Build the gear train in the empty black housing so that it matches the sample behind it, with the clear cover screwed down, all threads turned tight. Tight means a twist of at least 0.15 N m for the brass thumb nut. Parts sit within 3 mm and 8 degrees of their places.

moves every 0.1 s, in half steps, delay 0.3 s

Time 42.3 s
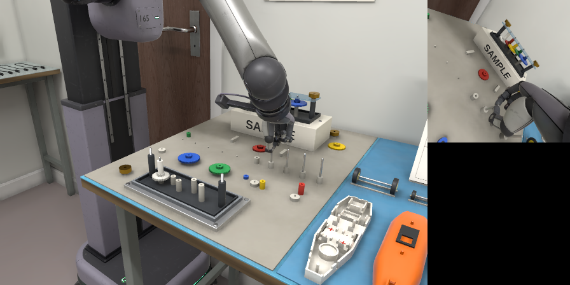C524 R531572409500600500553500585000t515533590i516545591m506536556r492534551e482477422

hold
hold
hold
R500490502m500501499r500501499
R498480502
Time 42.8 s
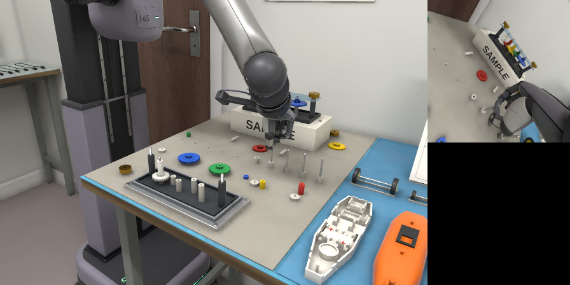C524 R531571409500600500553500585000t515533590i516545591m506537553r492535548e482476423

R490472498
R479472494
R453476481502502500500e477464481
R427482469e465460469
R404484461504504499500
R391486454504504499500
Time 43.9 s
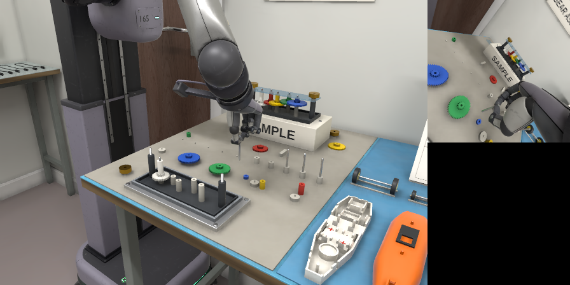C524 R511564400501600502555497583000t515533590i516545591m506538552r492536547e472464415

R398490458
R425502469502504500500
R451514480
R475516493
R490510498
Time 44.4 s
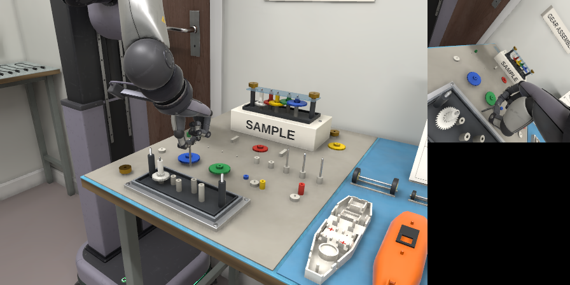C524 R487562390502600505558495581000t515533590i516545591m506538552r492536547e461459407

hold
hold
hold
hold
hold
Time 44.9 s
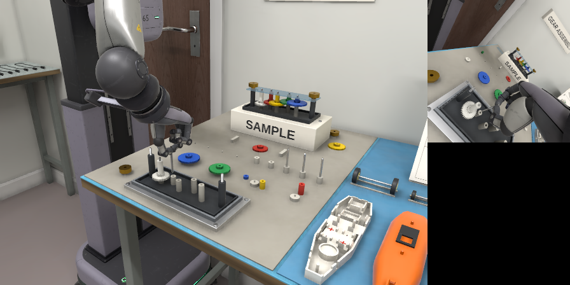C524 R481564387502600505559494581000t515533590i516545591m506538552r492536547e458461404

R502498502
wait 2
R502502502498500500500
R502506502
R501508504496500501500
R502508502
R502508502
R500506502
R500504502
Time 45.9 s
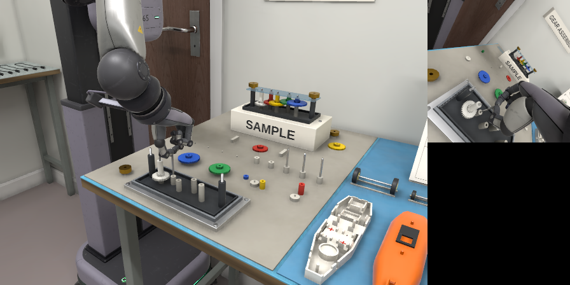C524 R481565387502600504559495581000t515533590i516545591m506538552r492536547e458461404

hold
hold
hold
R500504502
R500512502
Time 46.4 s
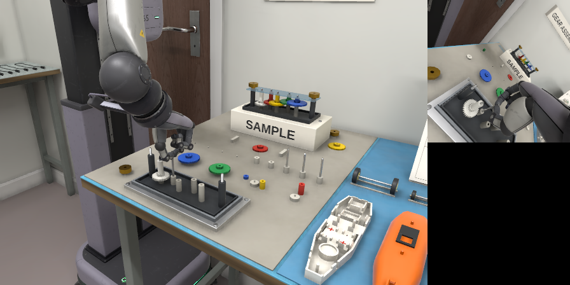C524 R481566387502600503559496581000t515533590i516545591m506538552r492536547e459462404

R500518502
R502520502
R499514504
hold
R500502502
hold
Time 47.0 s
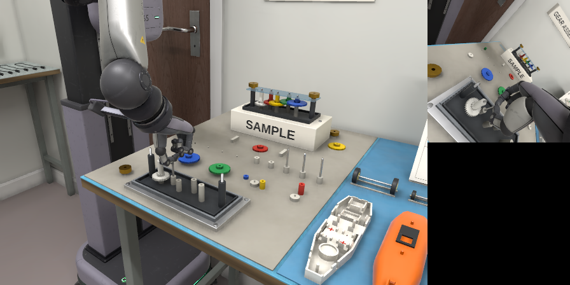C524 R481569387502600503559496581000t515533590i516545591m506538552r492536547e459464403

hold
Ri500497499
Rt500501500i500499500
Rt500499500i500501500
Rt500497500i500502500
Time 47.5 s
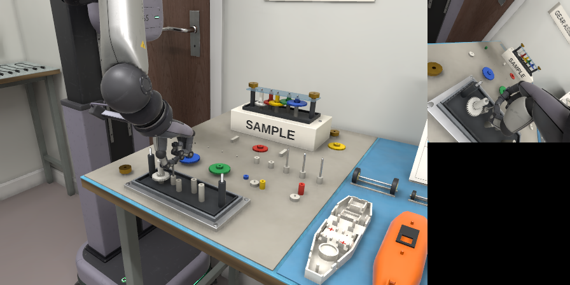C524 R481570387502600503559496581000t515533590i516545591m506538552r492536547e459465403

Rt500496500i500503500
Rt500495500i500504500
Rt500497500i500504500m500499502r500499502
Rt500498500i499503500m500499505r500499504
Rt500499500i499502500r500499504
Rm500500505r500499505
R500494502m500500505r500499505
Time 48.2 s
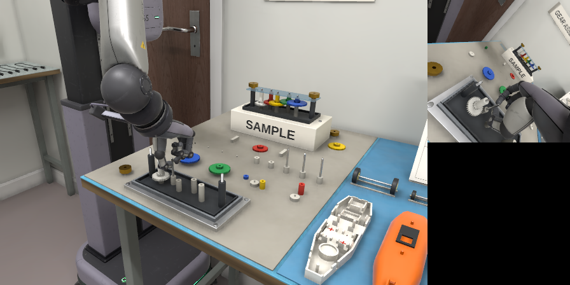C524 R481570387502600503559496581003t515528590i516550591m506538553r492536547e459465403

R500480502
R503460507t500496500i500504500m500499503
R519436520498498500500t499488501i499512500m500500502e499446526
R537424540498494500500t498486501i498514500e508436542
R561448565498490502500t499489501e525452548
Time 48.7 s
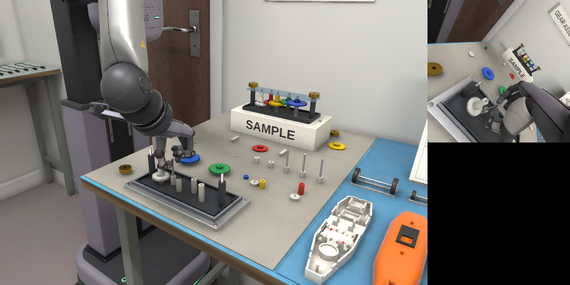C524 R481569387502600503559496581005t515527590i515552591m506537560r492534555e459464403

R580484583498488502500t499494500
R591514595500486502500
R597528598500484500500
R599532601498484500500
R597534600498484500500
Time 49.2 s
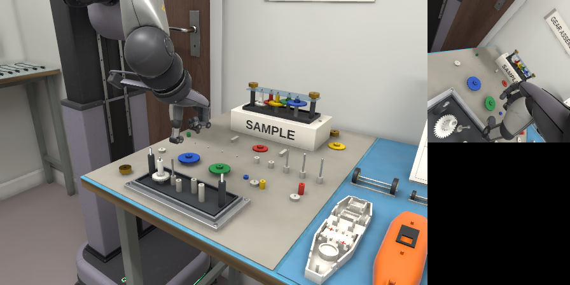C524 R490559396501600502555498583026t513513591i513566591m506537562r492534555e463455411

R597534600498484500500e556534550
R597534600498484500500e552540549
R593532598498486500500
R586532590498486500500
R566534570
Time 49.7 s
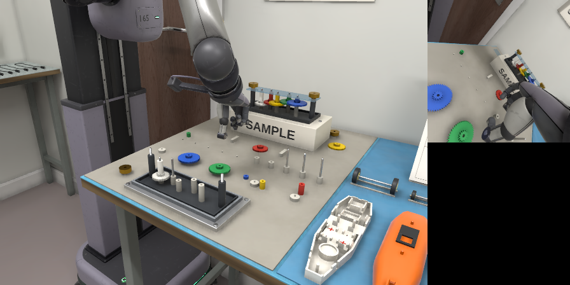C524 R510566416500600501545499589027t513512591i513567591m506537562r492534555e476460422

R542534547500494500500
R520526522
R508514510500498498500
hold
hold
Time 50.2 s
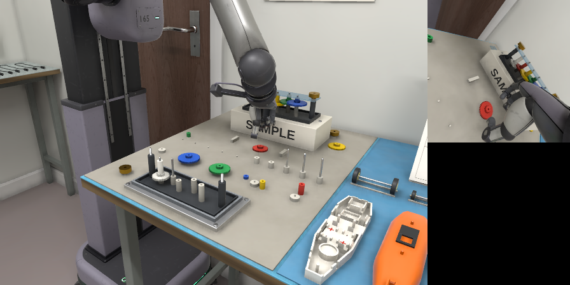C524 R527573433500600500537500593027t513512591i513567591m506537562r492534555e485469431

hold
hold
hold
R498498500
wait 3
R498506502
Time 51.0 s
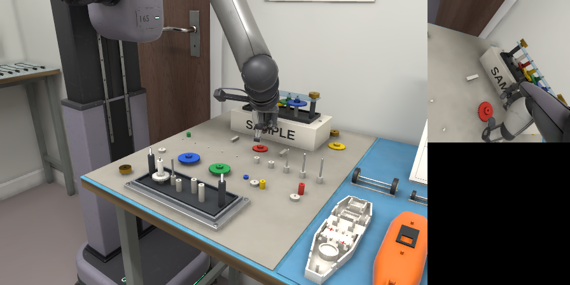C524 R528575434500600500536500593027t513512591i513567591m506537562r492534555e485471431

R500516502
R500528502
R500536500
R500536500
R500530500
R500518502
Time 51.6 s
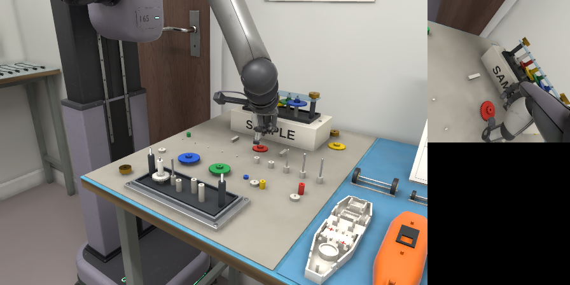C524 R528577433500600500536500593027t513512591i513567591m506537562r492534555e486473431

R500508502
hold
Rt501505500i501496500
Ri501495500
hold
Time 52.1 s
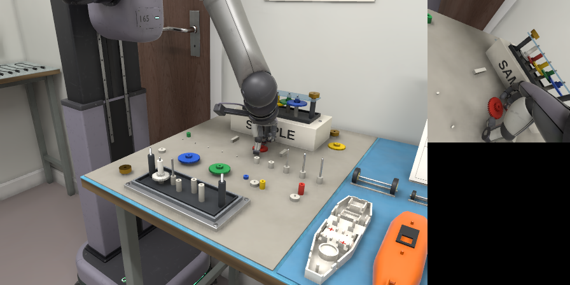C524 R528583433500600500536500593027t513512591i513567591m506537562r492534555e486478430

Ri500495500
Ri500495500
Rt500501500i500499500
Rt499499499i500499499
Rt500502499i501498499m500500498r500500498
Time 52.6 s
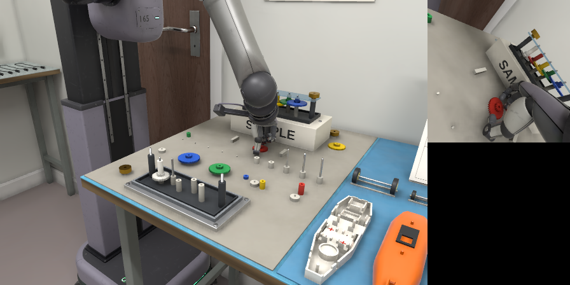C524 R528583433500600500536500593020t514517591i514562591m506537562r492534555e486478430

R500498502m500500497
R500490502t501504499i501495499r500500497
R500480502m500500497
R500472502t500504499i500495499m500500497r500500498
R500466500r500500498
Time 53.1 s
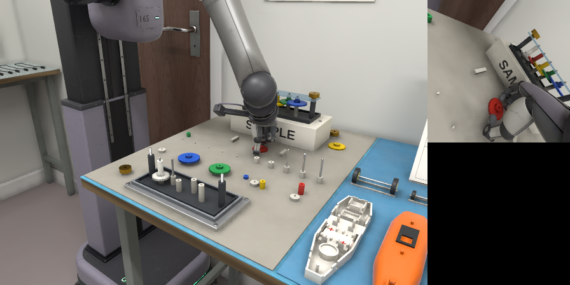C524 R528583433500600500536500593019t514517590i514560591m506537561r492534554e486478430

R500474500t499502499i500496499m500500497
Rt500502499r500501499
R500494502m500500499r500501499
hold
hold
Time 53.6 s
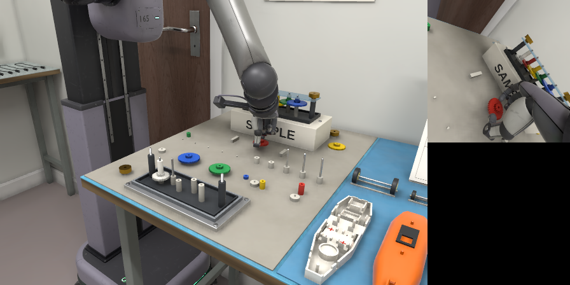C524 R528578433500600500537500593018t514517591i514560592m506537557r492534551e486474431

R486494489e492492486
R468488473500502500500e485482475
R443480446500504500500e473470460
R421472425502504500500e463464450
R405468412502504500500e454460444
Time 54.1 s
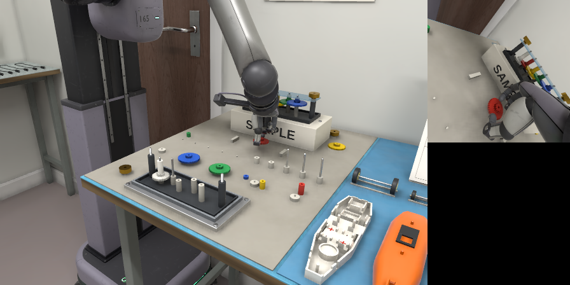C524 R527577433500600500536500593018t514517591i514560592m506537556r492535550e486473431

R400466407502504500500e450462443
R398466405502506500500i501495498e448468445
R396464404502506500500t500503499i501494498r500501499e445470448
R396464404502506500500t500504499m500500499e444476450
R396464406502506502500t500503499r500501498e444478454
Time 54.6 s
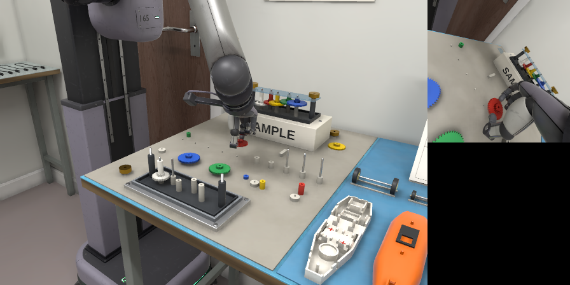C524 R512572418501600501539499592018t514517591i514560592m506537556r492535550e478466421

R400466409t500504498m500501498
R409470415502504500500t500505498i501493498
R429488433500504500500t500504498i501494498
R452504456t499502499i500496499
R474510479m500499501r500500501
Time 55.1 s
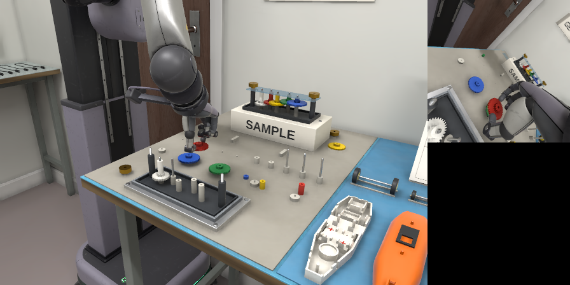C524 R490565397500600502543498590018t514517591i514560592m506537555r492536548e466460410

Ri501496499m500499502
Rr500499502
hold
hold
hold
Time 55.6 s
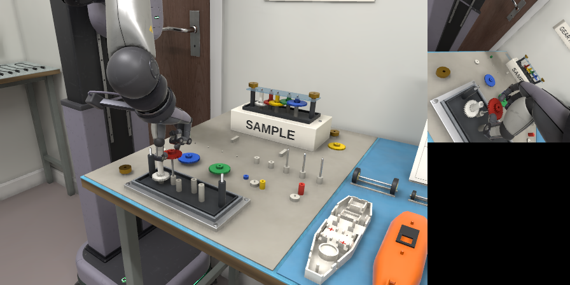C524 R480565388501600503545497589018t514517591i514560592m506537554r492536548e461462406

hold
R504498503
hold
hold
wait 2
R500500502502500500500
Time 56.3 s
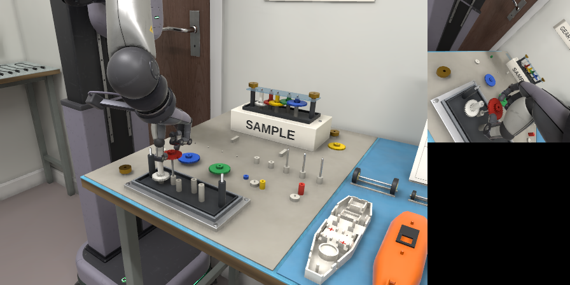C524 R480565388500600503545497589018t513518591i514560592m506537556r492535550e461462406

R500504502502500498500
R500506502
R500508502
R500506502
R500506502
hold
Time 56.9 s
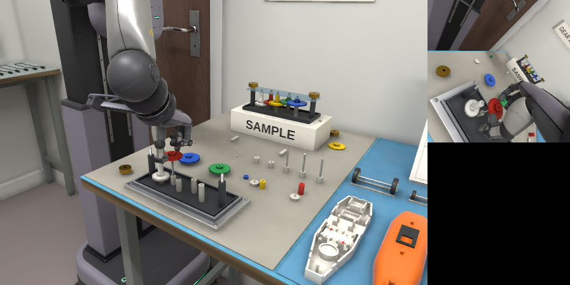C524 R480566388501600504545496589018t513518591i514560592m506537556r492535550e461463405

hold
hold
Rt501501499m500500501
hold
hold
R500506502
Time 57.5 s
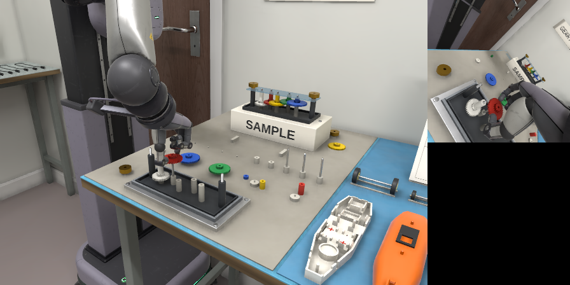C524 R480567388501600504545496589018t513518591i514560592m506537556r492535550e461464405

R499516504
R499528504
R500536502
R500538502
R500534502
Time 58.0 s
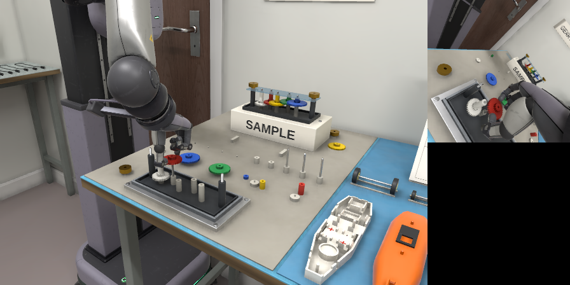C524 R480568388501600504544496589018t514517591i514560592m506537556r492535550e461465404

R500522502
hold
hold
hold
R500498502500500500500
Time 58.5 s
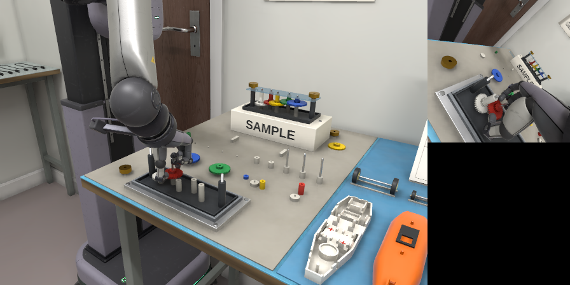C524 R480575388501600504545496589018t514517591i514560592m506537556r492535550e462471403

hold
Rt500501500i500498499
Rt499500500i500499500
Rt500498500i500502500
Rt500497500i500503500
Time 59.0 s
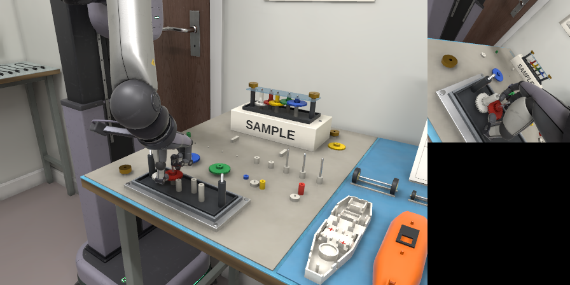C524 R480575388501600504545496589018t514517591i514560592m506537556r492535550e462471403

Rt500495500i500505500
Ri499506500m500500502r500500501
Rt499498500m500500504r500499503
Ri499502500m500500504r500499504
R504492503500504500500t500506500i501494500m500500504r500499505e493494497
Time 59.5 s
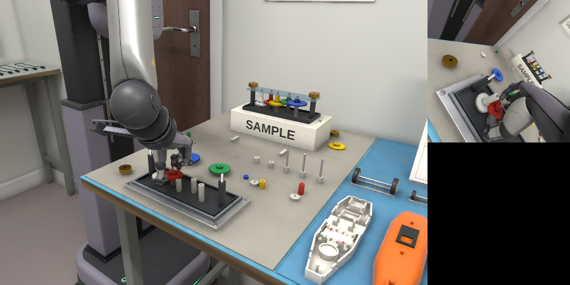C524 R480575388501600504545496589024t514514591i514563592m506537556r492535550e462471403

R508480502500508500500t501509500i501493500
R528472501500518500500t500504499i500497499m500500501r500500501
R557470499500528502500t500500499i500497500m500500501r500500501
R584472496500536502500t500504500i500495500
R605474494498542502500t499497500i500497499r499500500
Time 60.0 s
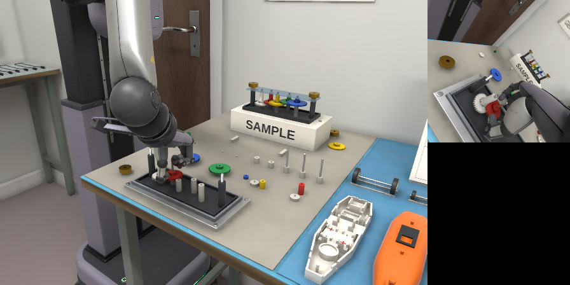C524 R481574388501600504547496588018t514518591i514561592m506537562r492534555e461470402

R613474494498546502500t500501500i500497500r499500500
R617474494498548502500t500503500i500498500r500500499
R620474493498548502500t501504500r501500500e530500526
R618474492498546500500t501504500
R618474492498546500500t500501499i500497499m500500499
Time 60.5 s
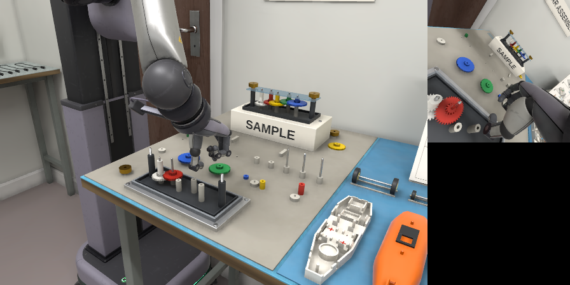C524 R500569386500600503570498572016t513518590i514557591m506537562r491534556e465467407

R617472494498548500500t500501500i500499500m499500500
R615478496498548500500i500498499
R607490496498548500500i500501500
R588514497498546500500
R566544497498546500500
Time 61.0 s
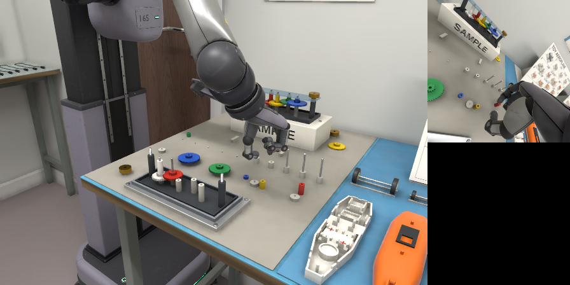C524 R525563384500600502590499544010t514523590i515555591m505537562r492534555e473469413

R541562498498542500500
R518566500498532500500
R506552501498522500500
hold
R500510502
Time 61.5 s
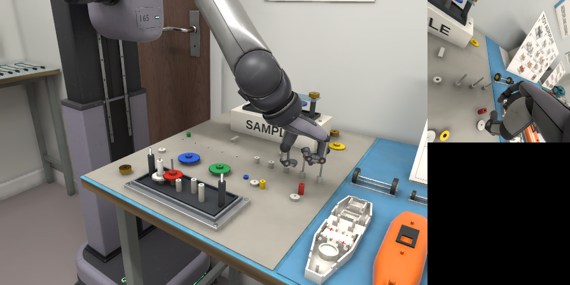C524 R541570383500600501599500513010t514523591i515555591m505537562r492534555e479477418

hold
hold
hold
hold
hold
R498498502
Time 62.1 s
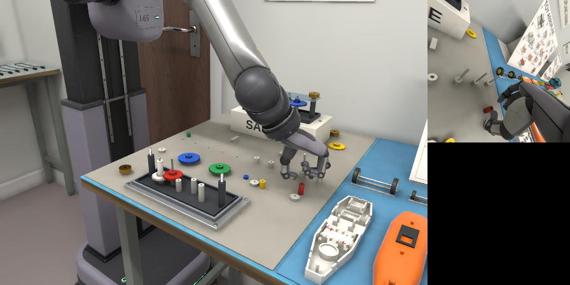C524 R541575383500600501600500506011t514523591i515555591m505537562r492534555e480481418

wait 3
R500508502
R500520502
R500528502
R500528502
R500520502
R500510502
R500502502498500500500
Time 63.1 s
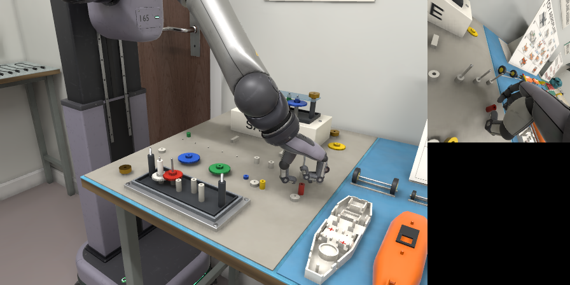C524 R541578383500600501600500506011t514523591i515555591m505537562r492534555e480484418

Rt500504500i500496500
R500498502t500505500
Ri500495500
Ri501495500
Ri501495500
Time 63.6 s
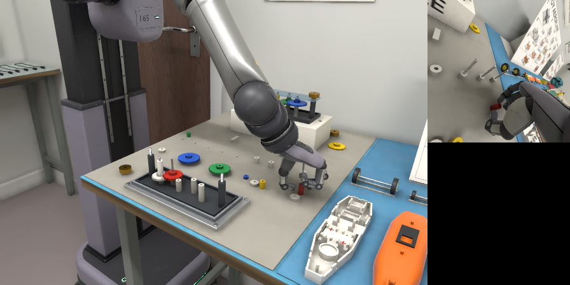C524 R541581383500600500600500506010t514523591i515555591m505537562r492534555e480486418

Rt500501500i500495500
Rt500502500i500495500
Rt501500499i500499499
Rt501502498i501497498m501500498r500500498
Rm501500497
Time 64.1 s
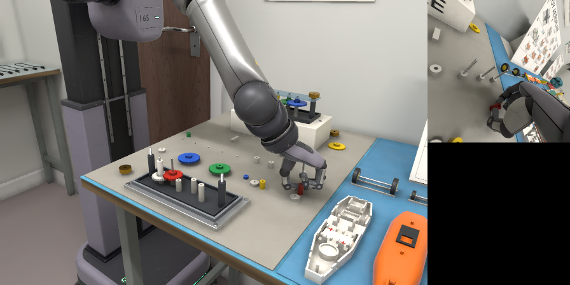C524 R541581383500600500600500506002t514528591i515548592m505537562r492534555e480486418

Rt500504498i500495498r500500497
R500492502t500504499m500500497
R500484502m500500497r500500498
R500476502i501496498r500500498
R500474502m500500497r500500498e498478500
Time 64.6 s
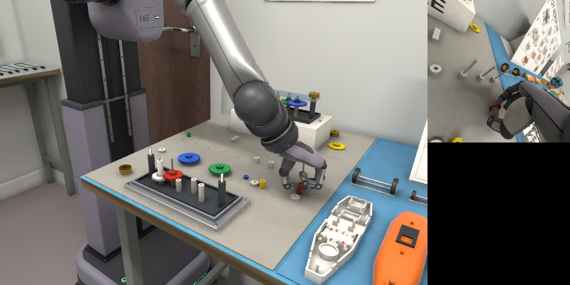C524 R541581383500600500600500506001t515528590i516547591m506537560r492534553e480486418

Re496484497
R500488502r499501498
hold
hold
hold
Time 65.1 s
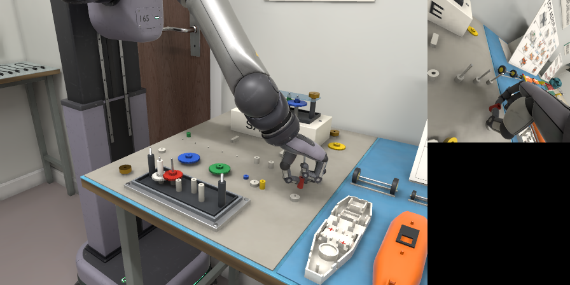C524 R541577383500600500600500506001t514528590i516547592m506537556r492534551e480483418

R485494503500494500500m500501499r500501499
R469488504500488500500
R440480507500476498500
R415474510502466498500
R396470510503458496500
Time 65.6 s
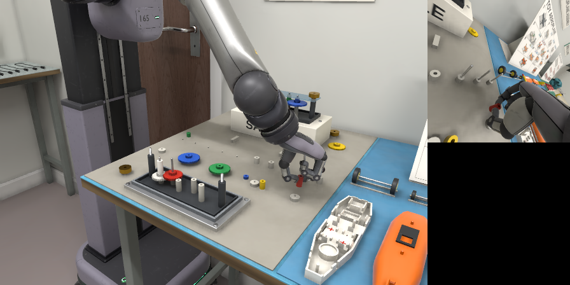C524 R540576383500600500600500508001t514528590i516547592m506537555r491535549e479482417

R388466511503456496500
R386466510503454496500e448446465
R384466512501454496500
R384466512501454496500
R384466512500454498500
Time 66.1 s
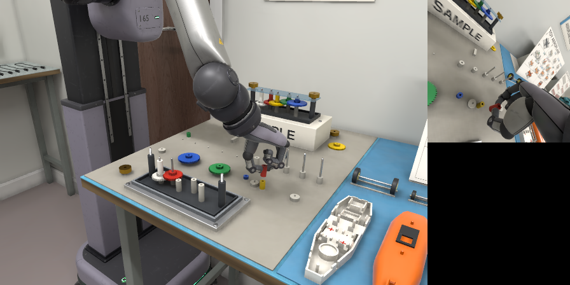C524 R521571384502600501594498533001t514528590i516547592m506538554r491536548e473472412

R386466512500454498500
R386466512502454498500
R392470511502456498500
R405476508500460498500e463478489
R429492507500468498500
